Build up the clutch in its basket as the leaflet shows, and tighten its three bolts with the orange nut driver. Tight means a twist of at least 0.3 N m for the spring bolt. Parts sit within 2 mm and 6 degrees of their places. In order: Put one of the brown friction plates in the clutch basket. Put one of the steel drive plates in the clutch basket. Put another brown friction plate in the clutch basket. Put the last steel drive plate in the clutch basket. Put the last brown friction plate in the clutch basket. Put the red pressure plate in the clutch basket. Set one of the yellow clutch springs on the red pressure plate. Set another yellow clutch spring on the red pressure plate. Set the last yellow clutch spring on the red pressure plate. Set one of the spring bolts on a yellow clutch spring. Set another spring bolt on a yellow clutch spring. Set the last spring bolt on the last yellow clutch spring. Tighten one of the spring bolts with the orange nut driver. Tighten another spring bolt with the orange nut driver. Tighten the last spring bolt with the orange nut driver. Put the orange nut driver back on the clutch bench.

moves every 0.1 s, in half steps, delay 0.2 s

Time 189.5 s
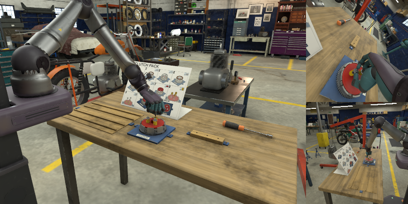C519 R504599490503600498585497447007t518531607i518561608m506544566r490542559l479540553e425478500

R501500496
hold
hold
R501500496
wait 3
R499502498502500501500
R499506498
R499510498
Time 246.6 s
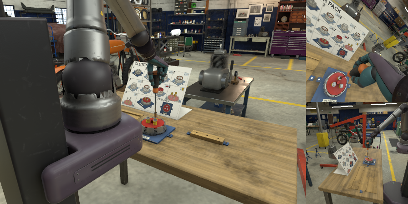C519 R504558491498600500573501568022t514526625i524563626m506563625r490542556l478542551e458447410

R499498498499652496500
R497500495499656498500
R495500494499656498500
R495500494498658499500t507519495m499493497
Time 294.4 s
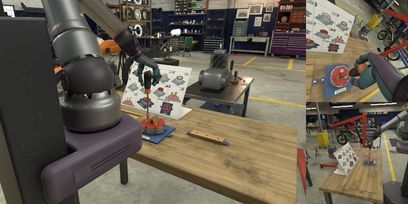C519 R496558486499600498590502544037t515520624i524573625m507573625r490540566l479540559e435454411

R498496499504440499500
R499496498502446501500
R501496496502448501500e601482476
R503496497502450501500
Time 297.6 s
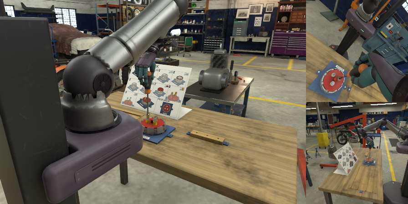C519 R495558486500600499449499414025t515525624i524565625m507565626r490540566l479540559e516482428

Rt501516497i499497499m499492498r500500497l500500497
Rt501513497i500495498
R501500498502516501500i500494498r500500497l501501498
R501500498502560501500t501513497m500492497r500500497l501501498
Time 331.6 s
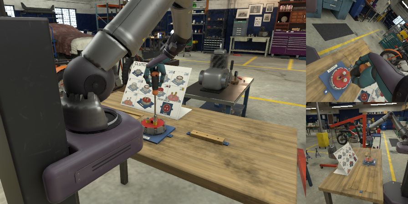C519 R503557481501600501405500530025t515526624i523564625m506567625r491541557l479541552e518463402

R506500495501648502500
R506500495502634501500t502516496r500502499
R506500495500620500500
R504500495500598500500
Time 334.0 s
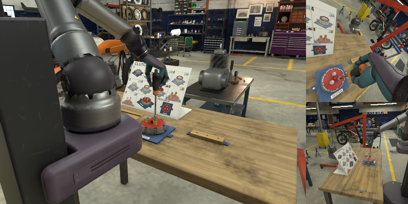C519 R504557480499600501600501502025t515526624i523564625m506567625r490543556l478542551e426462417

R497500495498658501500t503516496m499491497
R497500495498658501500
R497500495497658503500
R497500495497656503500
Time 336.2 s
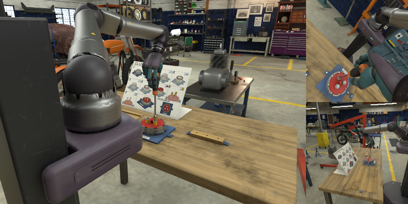C519 R504557480500600501466501406036t516521624i524571625m506572625r490542558l478541552e446491450

R501500498501380498500r500500502l500500502
R499498498501356498500l500500502e400470443
R501496498498348499500t499500500r500500502
R501496496499344498500r500500502l500500502
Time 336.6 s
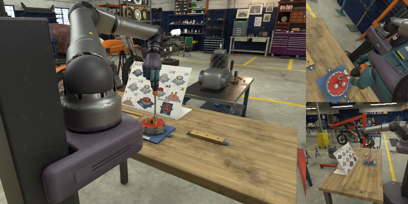C519 R504558480500600501498501400037t516521624i524573625m507573625r490541562l479539557e439489447

R503496497499342498500
R501496496499342498500r500499501
R501498498499342496500r500499501
R499498498499342496500
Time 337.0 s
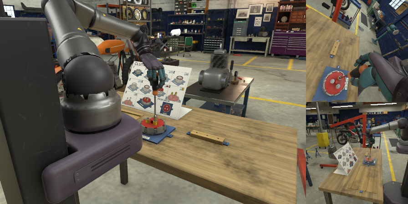C519 R504558480499600501572502431037t515521624i524573625m507573625r490541565l478539559e425480435

R497500497501342496500
R497502497501342498500
R497500497502364499500
R496496499504398499500
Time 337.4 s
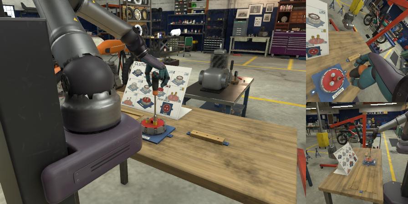C519 R505558480499600499600501510038t515521624i524573625m507573625r490540566l478539560e425463418

R496494499504426499500
R496494499502442499500e592464463
R499494498502448499500
R501496498502452499500
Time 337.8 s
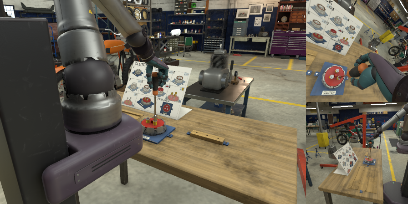C519 R504558480499600499574501567038t515521624i524573625m507573625r490540566l478539560e447448406

R503496497502452501500e597480468
R501496496502454501500
R501494498502456501500
R501496498502456501500
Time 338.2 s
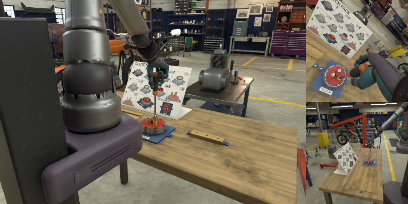C519 R504558480500600499553501585038t515521624i524573625m507573625r490540566l478539560e462444401

R501494498502456501500e589500468
R501494498502456501500
R499494498502456501500
R499496498502452501500e568510481
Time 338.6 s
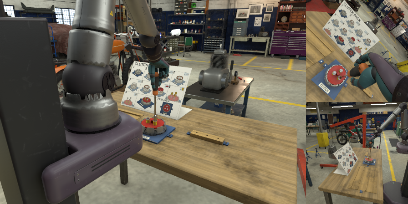C519 R504558480500600499531501595038t515521624i524573625m507573625r490540566l478539560e476443396

R499496498502436501500
R499498498502418501500
R501496498502400501500
R501496498502380501500
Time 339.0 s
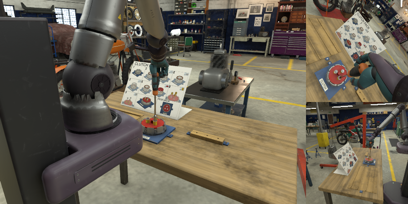C519 R504558480500600499504501600038t515521624i524573625m507573625r490540566l478539560e488444393

R501496498502362501500e604560531
R501498496502350501500
R502500494502346501500
R502500492500344500500
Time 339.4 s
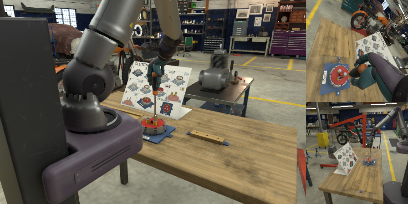C519 R503557481500600499446501584038t515521624i524573625m507573625r490540566l478539560e504450393

R504500493500344500500
R504502493498344499500
R504502495498344499500
R501502496497344497500
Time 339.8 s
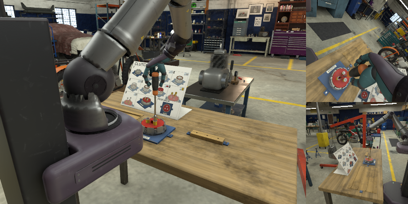C519 R503557480500600501401500515038t515521624i524573625m507573625r490540566l478539560e517463404

R501500496497354497500t500504500i500496500m500495500
R501500498497396497500
R499498498498440499500t500504500i500496500m500495500
Rt500504500i500496500m500495500
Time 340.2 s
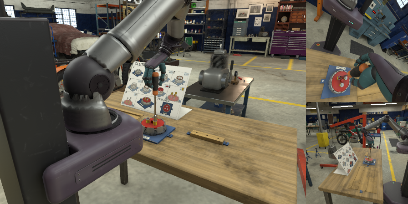C519 R504557480500600501423501436036t515521624i524572625m507572625r490540566l478539560e518474418

Ri500496500m500495500
R501500498t500499500i500496500m499500500
Rt500504499i500499500m500498499
R501500498t501512497i499497499m500496498r500500498l501500498
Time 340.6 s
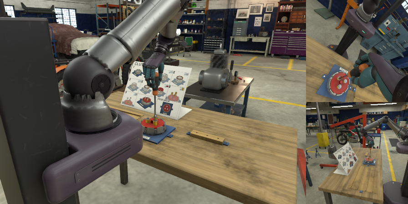C519 R504557480499600500442500418027t515524624i524567625m507567626r490540566l478539560e516475422

Rt502516496i499495498m500493497r500500497
Rt501512498i499496499m500494498l501500497
R499498496500512500500t501511498i499495499r500500497
R499498496501552498500r500500497l501500497
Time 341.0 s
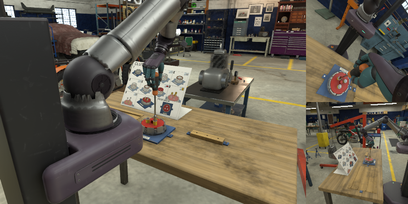C519 R504558480500600500442500418025t515526624i524567625m506566625r490540564l479539558e516476422

R501500498500598500500r500500497
R501500498500632500500r500500497l500500498
R501498498499648502500t502512497i499494499m499493498l500500498
R501498498499656502500t502514496i499493498m499492497r500501497l500500498
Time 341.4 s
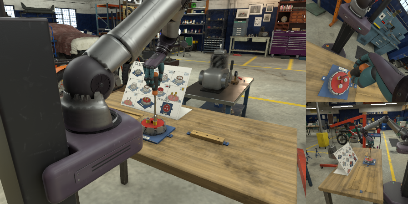C519 R504558480500600500426501433025t515527624i524566625m507566625r490540560l480539555e517474419

R501500498499658502500t502516496m499491497l500501498
R501500498502658501500
R502500499502658501500r499501499l500501499
R502500499502660501500l500501499
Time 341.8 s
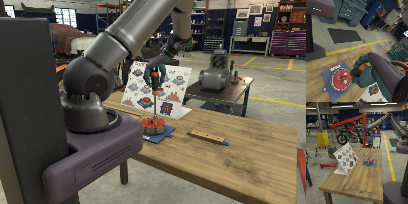C519 R503558480500600500400500508024t515527624i524566625m506566625r491541557l479540552e518465405

R503500497502656501500
R506500495500642500500r500502499l500501499
R504500495500626500500
R504500495501610498500
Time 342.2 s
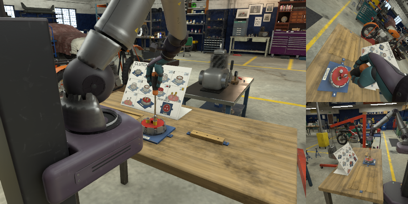C519 R503558481500600500441500581024t514527624i524566625m506566625r490542557l478541551e507452393

R503500497502588499500
R501500496502568499500
R501500496502552499500
R501500496501546498500e427490522
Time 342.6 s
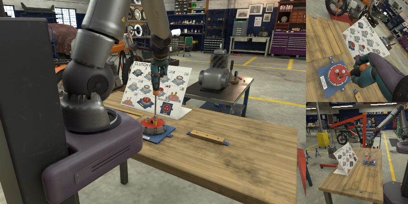C519 R504558480500600499500501600024t514527624i524566625m506566625r490543556l478542551e490445392

R501500498501544498500
R501500498500544500500
R499500498500542500500
R499500496500544500500e403508532
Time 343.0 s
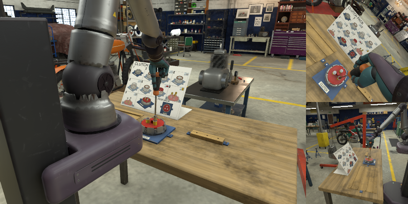C519 R504558480500600500528500596024t514527624i524566625m506566625r490543556l478542551e478443395

R499500496499544498500
R501500496499546498500e397518532
R501500498499548498500
R501500498499548498500e405526530
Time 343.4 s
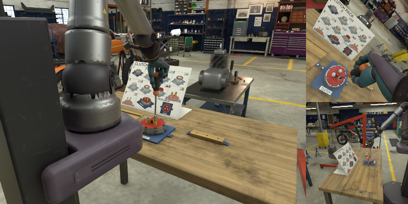C519 R504558480499600500551500586024t514527624i524566625m506566625r490543556l478542551e463443400

R501500496499548498500
R503502497499562498500
R504500495499594498500
R501500496499624498500e346606576
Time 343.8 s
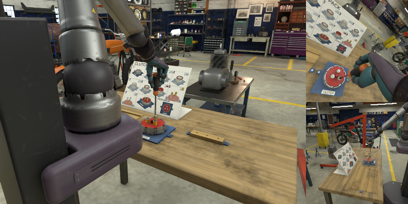C519 R504558480499600500571501570024t514527624i524566625m506566625r490543556l478542551e449447405

R499498498499644498500
R499500498499654498500
R499500498499656498500
R497500497499656498500
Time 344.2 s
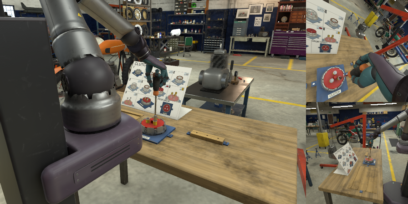C519 R504558480499600500598501519024t514527624i524566625m506566625r490543556l478542551e428460416

R495500494496656499500
R495500494496658501500
R495500494497658503500
R497500495497658503500
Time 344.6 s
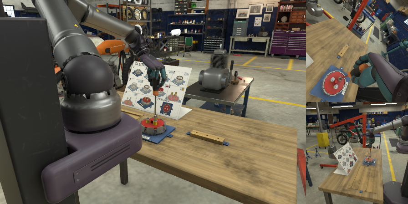C519 R505558480500600502579501438024t514527624i524566625m506566625r490543556l478542551e423478433

R497500495497656503500
R497500495497634503500
R497500495497590503500
Rt504516495
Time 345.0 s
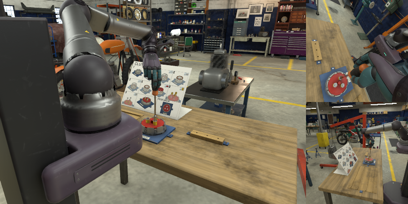C519 R504558480501600502504502400024t514527624i524566625m506566625r490543556l478542551e438488446

hold
Rt503514497m500493498
Rt501510498i499495499m500495499
hold
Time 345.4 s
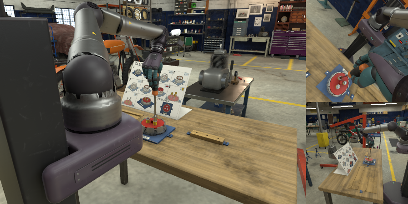C519 R504558480501600500466500406024t515527624i524566625m506566625r490543556l478542551e446490449

Rt501506499i500497500m500497499
Rt500501500i500499500m500499500
Rt500499500i500502500m500502500
R501500498t500497500i500504500m500504500
Rt500496500i500505500m500505500
Ri500503500
